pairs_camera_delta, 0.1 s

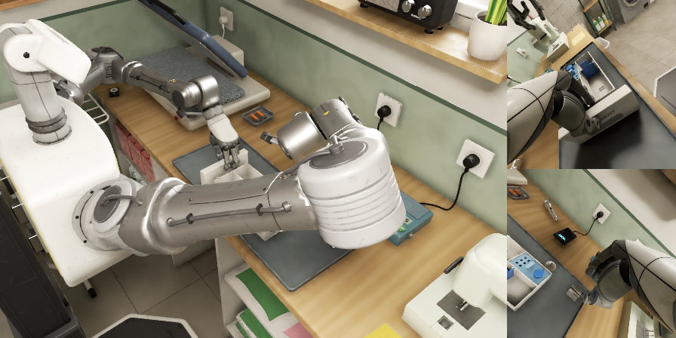R 149 32 1013, 1 74 67, 66 -51 56, 32, tips 15 27 134, 25 74 135, 7 75 135, -11 44 71. L -89 -19 1318, 2 75 66, -62 -51 60, 17, tips 15 -32 134, 23 -66 136, 4 -65 136, -11 -47 60. Camera 938, -1 -75 -66

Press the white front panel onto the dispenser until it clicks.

R: position x=+0 y=+0 z=+0 grip=+1 thumb thumb_x=+0 thumb_y=-1 thumb_z=+0 middle middle_x=+0 middle_y=+1 middle_z=+1 ring ring_x=+0 ring_y=+0 ring_z=+0 | L: position x=+0 y=+1 z=+1 rotation rx=+0.0 ry=-0.1 rz=-0.1 grip=+1 thumb thumb_x=+0 thumb_y=+0 thumb_z=-1 index index_x=-1 index_y=-1 index_z=+0 middle middle_x=-1 middle_y=-1 middle_z=-1 ring ring_x=+0 ring_y=+1 ring_z=+0
